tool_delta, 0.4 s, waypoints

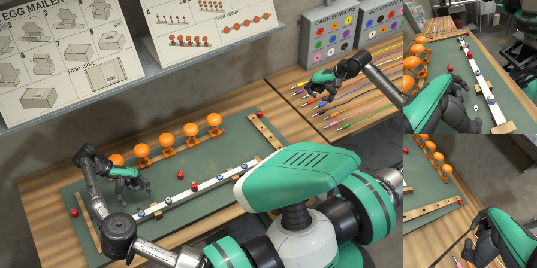R 308 1123 1236, -1 100 0, -80 -1 60, 10, tips 17 30 106, 18 65 108, 6 44 74, -10 40 66, -21 39 60. L -318 1233 935, 18 88 -44, -87 -6 -49, 43, tips 15 -7 121, 15 -86 122, 6 -44 74, -10 -40 66, -22 -39 60. Base. Camera 1306, -6 71 70, 100 9 0

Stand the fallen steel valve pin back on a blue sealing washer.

R500500500500500500501t500500500i501499500m500500500r500500499l500500500 L490502533501498505475t501482485i502519486m500500500r500500500l500500500 B500500500
